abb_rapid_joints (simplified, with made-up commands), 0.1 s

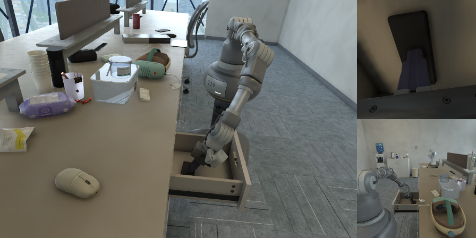R joints -51 91 -30 62 9 34 5, 558 253 527, 26 -34 -90, -53 73 -43, 0. Torso joints 22. Camera 1158 752 1221, -61 -61 -51, -74 67 8
MoveAbsJ [-50.9,90.6,-29.9,61.7,9.3,34.3,5.3], v10, fine, tool0;
g_MoveTo 0.0;
Set_torso [21.6];

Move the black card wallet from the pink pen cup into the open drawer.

MoveAbsJ [-49.3,89.2,-26.5,61.8,10.4,33.9,3.1], v150, fine, tool0;
g_MoveTo 0.3;
